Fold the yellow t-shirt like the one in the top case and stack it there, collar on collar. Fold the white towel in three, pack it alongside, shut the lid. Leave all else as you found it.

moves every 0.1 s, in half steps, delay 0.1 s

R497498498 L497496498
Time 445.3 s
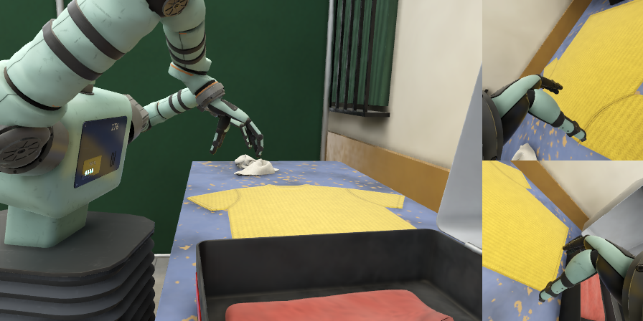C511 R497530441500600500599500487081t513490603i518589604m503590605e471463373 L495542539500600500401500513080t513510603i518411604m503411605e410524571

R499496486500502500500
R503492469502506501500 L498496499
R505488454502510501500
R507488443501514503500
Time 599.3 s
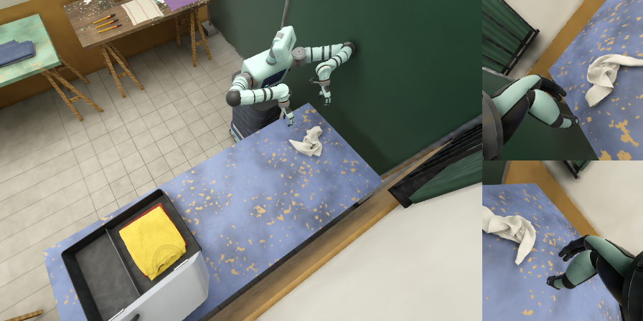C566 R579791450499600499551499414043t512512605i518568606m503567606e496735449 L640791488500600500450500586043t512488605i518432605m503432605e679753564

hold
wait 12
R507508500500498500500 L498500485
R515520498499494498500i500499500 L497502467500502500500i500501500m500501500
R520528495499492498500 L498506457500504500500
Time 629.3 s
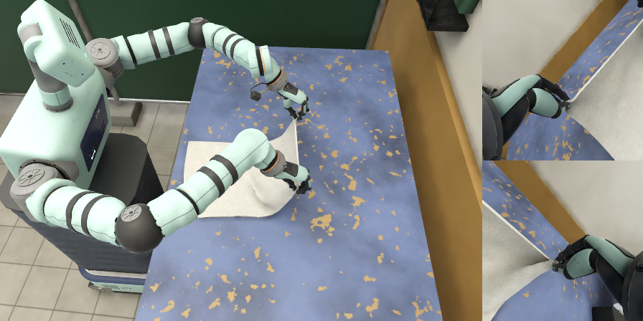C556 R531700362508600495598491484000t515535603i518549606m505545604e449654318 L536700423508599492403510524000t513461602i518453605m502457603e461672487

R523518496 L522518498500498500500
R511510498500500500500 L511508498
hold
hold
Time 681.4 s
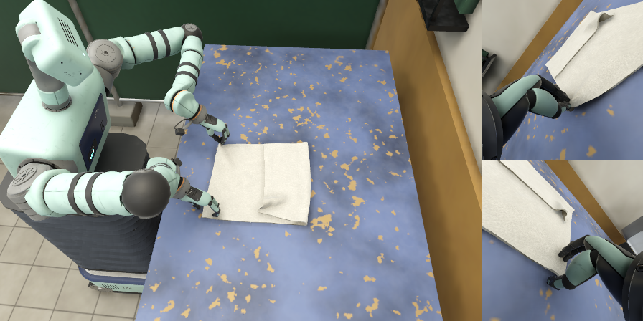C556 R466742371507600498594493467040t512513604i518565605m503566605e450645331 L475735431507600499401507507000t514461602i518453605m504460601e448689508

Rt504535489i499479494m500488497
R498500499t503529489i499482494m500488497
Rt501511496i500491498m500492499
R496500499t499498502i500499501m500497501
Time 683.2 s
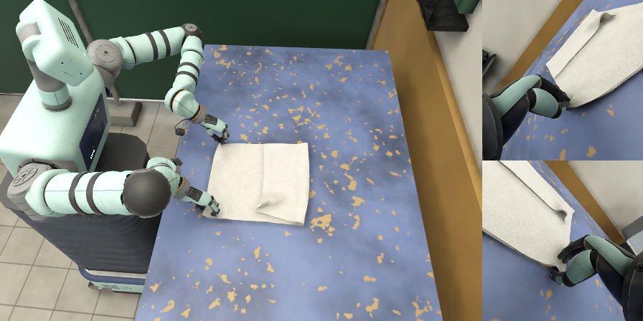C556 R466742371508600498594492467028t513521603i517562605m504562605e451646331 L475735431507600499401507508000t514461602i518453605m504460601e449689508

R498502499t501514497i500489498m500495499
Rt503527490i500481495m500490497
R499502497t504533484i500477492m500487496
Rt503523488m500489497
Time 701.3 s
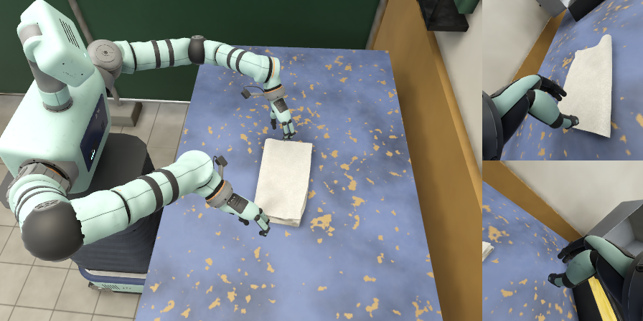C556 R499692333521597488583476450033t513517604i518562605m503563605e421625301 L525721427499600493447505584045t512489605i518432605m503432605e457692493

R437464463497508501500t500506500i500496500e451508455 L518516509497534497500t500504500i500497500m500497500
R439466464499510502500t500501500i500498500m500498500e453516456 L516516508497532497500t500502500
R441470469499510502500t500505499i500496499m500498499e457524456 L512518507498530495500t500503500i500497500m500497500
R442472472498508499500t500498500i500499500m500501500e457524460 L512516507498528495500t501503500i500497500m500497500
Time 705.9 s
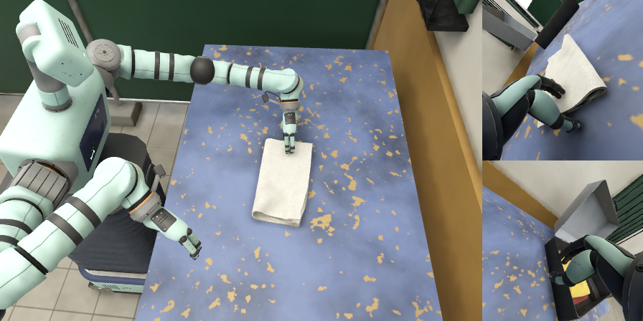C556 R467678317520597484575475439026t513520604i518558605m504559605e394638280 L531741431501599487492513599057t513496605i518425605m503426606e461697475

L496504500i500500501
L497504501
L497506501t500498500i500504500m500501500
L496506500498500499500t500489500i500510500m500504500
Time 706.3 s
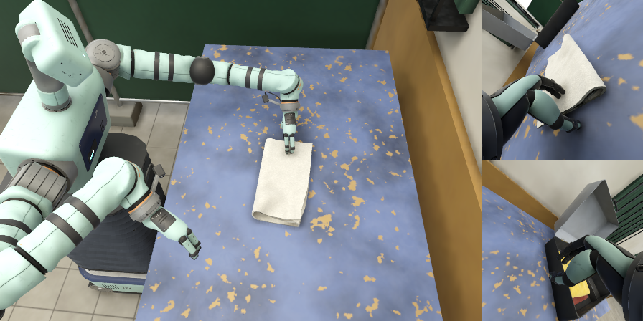C556 R467678317520597484575475439026t513520604i518558605m504559605e394638280 L531741431501599487492513599057t513496605i518426605m503426605e461697475

Lt501478498i499515499m500507500
L497506501t503464493i499523496m500512498
L497506501496500500500t503469492i499521495m500513498
Lt499513501i500494500m500499501
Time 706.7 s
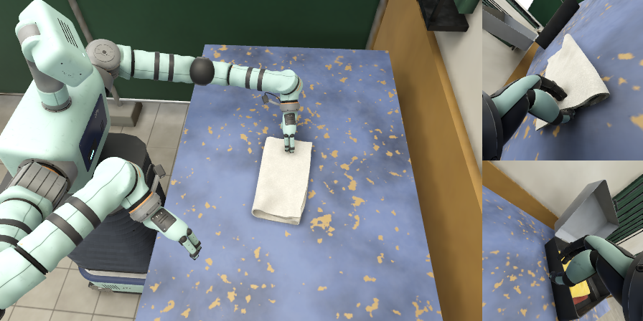C556 R467678317520597484575475439026t513520604i518558605m504559605e394638280 L531742431501599485492515599013t514467600i517443603m503438603e461697475

L496502505498500499500t498524504i501489502m500496503
Lt499526503i501488502
L495504502498500499500t500509501i501495502m500500502
hold
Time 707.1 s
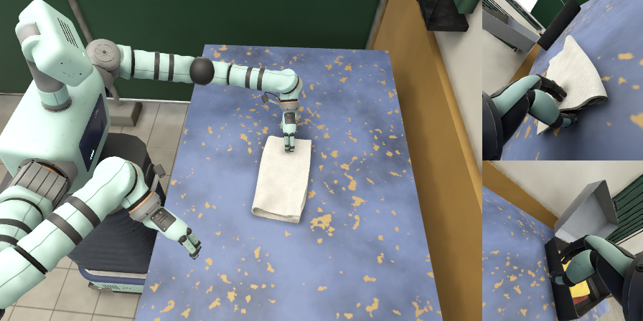C556 R467678317520597484575475439026t513520604i518558605m504559605e394638280 L531741431502599483492517598040t512487604i518433606m503435606e460698476

L497508501499500502500t500497501i500504500m500504500
L497508503497500501500t500495500i500503499m500503499
L495508502t501484498i499509498m500506498
L496508500498500499500t503471492i499517496m500510497
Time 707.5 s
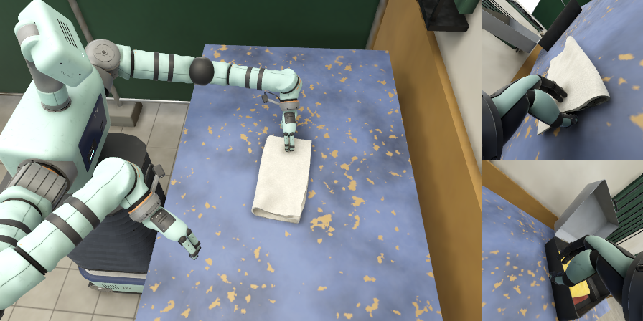C556 R467678317520597484575475439026t513520604i518558605m504559605e394638280 L531741431502598482492518598033t512484604i518437605m503438605e460698475

L497506501t503471491i499518496m500511497
Lt504471485i500522492m500514496
Lt503479489i500521492m501512497
L494504504t504480489m501512497
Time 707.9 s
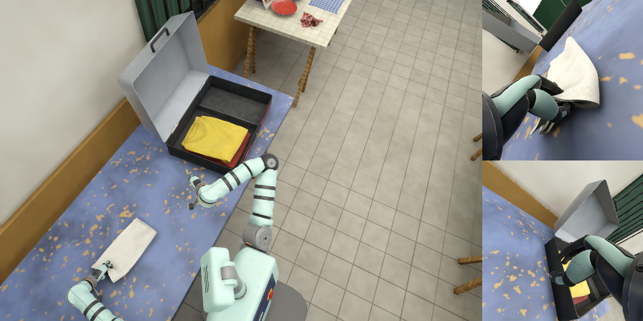C560 R454820401487597522452475584026t513520604i518558605m504559605e537779409 L354883318505598518472519406003t514463599i519448603m504446603e404839251

L504506496
Lt502482492i496516494
Lt502480490i496518493m499512496
hold
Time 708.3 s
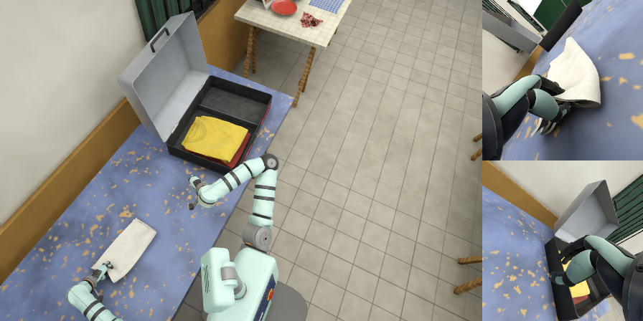C560 R455819401487597522452475584026t513520604i518558605m504559605e536779409 L354883318505598518472519406003t513463600i518448604m504447604e404839251

Lt504477487i499522491m500514495
L502506496500500498500t504476486i499522490
Lt504475485i499523489m501514494
Lm501515494
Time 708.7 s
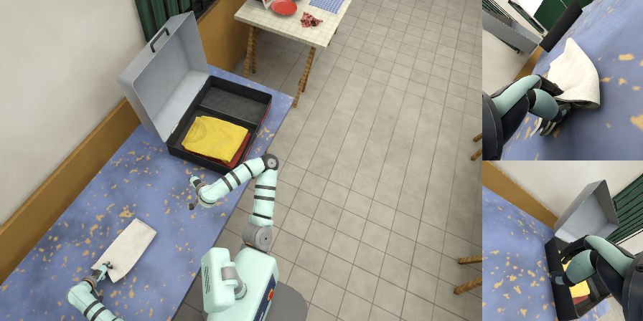C560 R455819401487597522452475584026t513520604i518558605m504559605e536779409 L354882318506598519472520406002t513464601i517449605m502448605e404839251

hold
hold
Lt505474485i499523489
hold
hold
Lt505473484
hold
Li499524488
Lm502515493
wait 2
L502508496
L502504496498500500500
L504496498
L504490498496500500500
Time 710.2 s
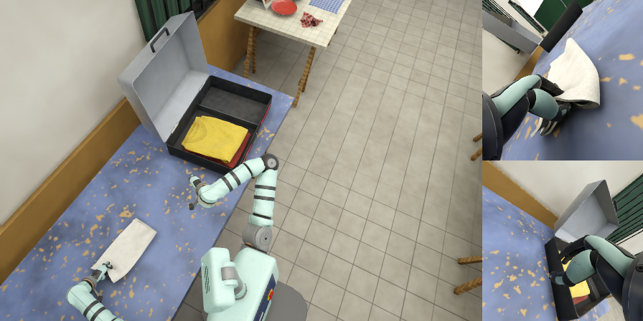C560 R455819401487597522452475584026t513520604i518558605m504559605e536779409 L354882318505598519472519406002t513463601i518449605m503448605e404839251

L504482500
L506472502498502502500
L508468504496502502500
L508468504
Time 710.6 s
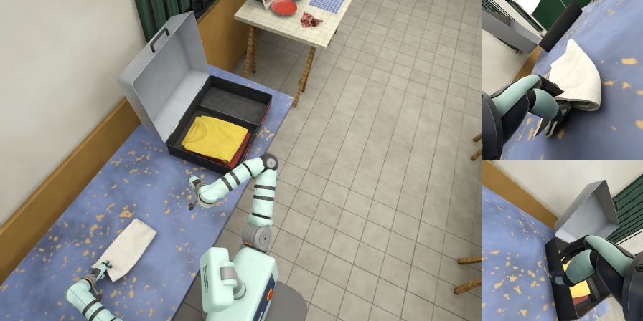C560 R454819401487597522452475584026t513520604i518558605m504559605e537779409 L354878319505599516471517406002t513463601i518449605m503448605e403837250

L508468504498500500500
L508470506498500500500
L508472506498500502500
L508476506498500502500
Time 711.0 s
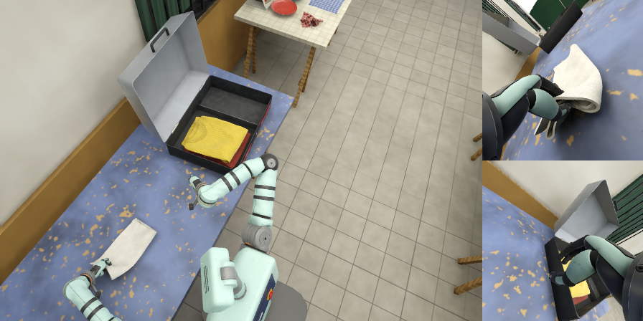C560 R454819401487597522452475584026t513520604i518558605m504559605e537779409 L355872321505599514471515405002t513464601i518449605m503448605e402835250

L508478504498500500500
L506484502m501515493
hold
hold
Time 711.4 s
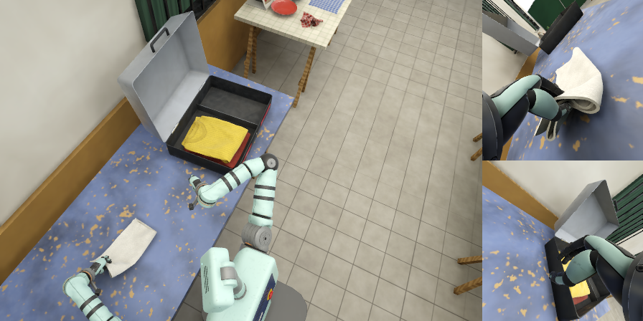C560 R454819401487597522452475584026t513520604i518558605m504559605e537779409 L356869322504599513471513405002t514464601i518449605m504449605e402834250

hold
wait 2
L504488500
L506480502498500500500
L506476504
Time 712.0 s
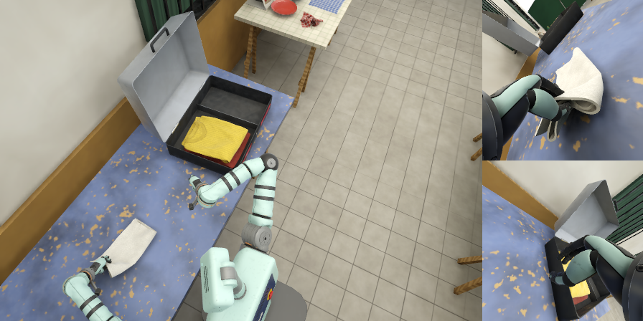C560 R454819401487597522452475584026t513520604i518558605m504559605e537779409 L356867322504599513471513405002t514464601i518449605m505449606e402833251

L506474504
L506472504498500502500
L506472504
L506472502
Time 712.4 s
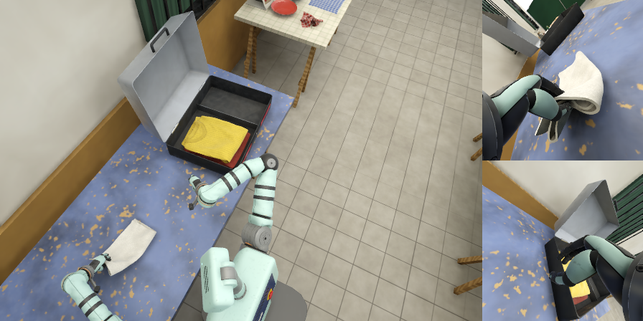C560 R454819401487597522452475584026t513520604i518558605m504559605e537779409 L357862324503599511471511405002t514464601i518449605m505449606e401830251

L508468502
L508466504
L506466502498500500500
L506464502
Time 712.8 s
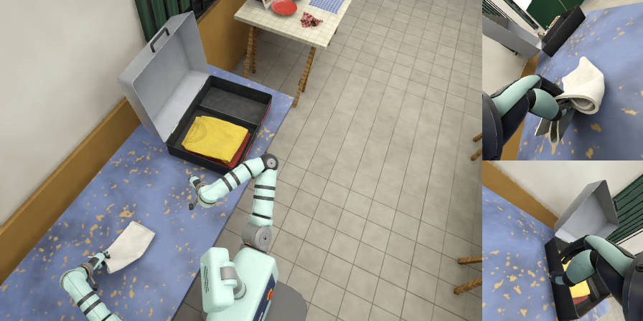C560 R454819401487597522452475584026t513520604i518558605m504559605e537779409 L358856325503599511471511405002t514464601i518449605m505449606e401827252

L508464502
L508462500500494500500
L508460498498488500500
L506460496498484500500
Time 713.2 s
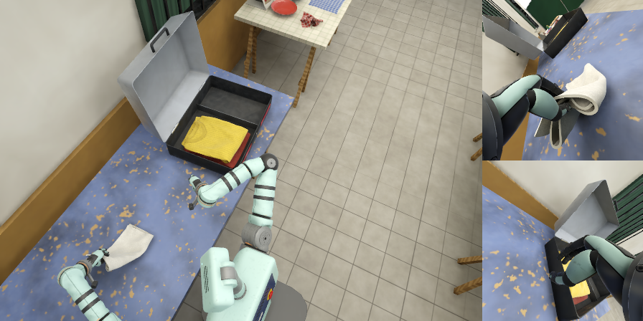C560 R454820401487597522452475584026t513520604i518558605m504559605e537779409 L359848325503600509474510404002t514464601i518449605m505449606e400824250

L506458498500484500500
L508456498500482500500
L508456496500480500500
L506456494500480500500
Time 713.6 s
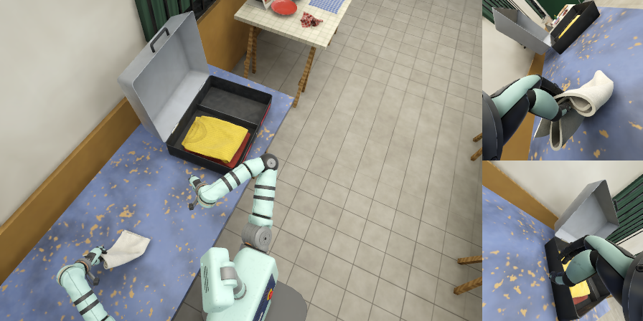C560 R454820401487597522452475584026t513520604i518558605m504559605e537779409 L360839325501600509487509401002t513464601i518449605m505449606e399821246

L506454492498480500500e496472484
L508454492498480500500
L506454490500478500500
L506452488500476500500
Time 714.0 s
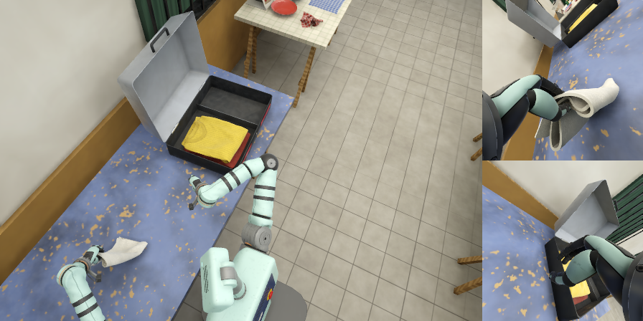C560 R454820401487597522452475584026t513520604i518558605m504559605e537779409 L361830324500600508503508400002t513464601i518449605m505448606e398815242

L506452488500476500500t505472483
L506452486500476500500
L506454484498474500500m499516492
L506454484498474500500
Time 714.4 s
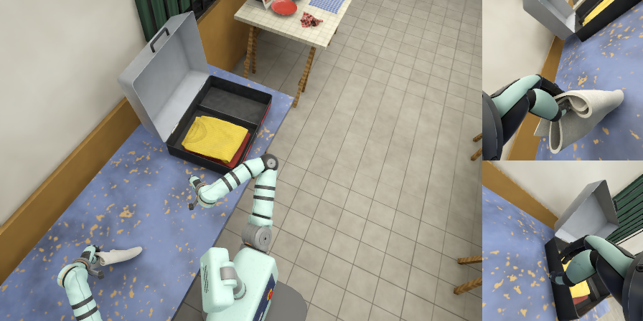C560 R454819401487597522452475584026t513520604i518558605m504559605e537779409 L362820321498600507521507403002t512464601i518450605m504448606e398809238

L504452480500474500500
L504454478500474500500
L504456476498472500500i499524488m504514493
L502456474498472500500
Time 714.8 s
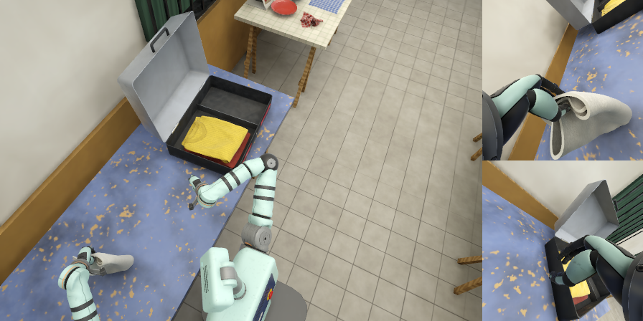C560 R454819401487597522452475584026t513520604i518558605m504559605e537779409 L362811317497600506541506409001t511464601i518450605m500450605e399801234

L504458474498472500500
L504460472500472500500t506471483
L502460470500472500500
L500462468498470500500m504515493
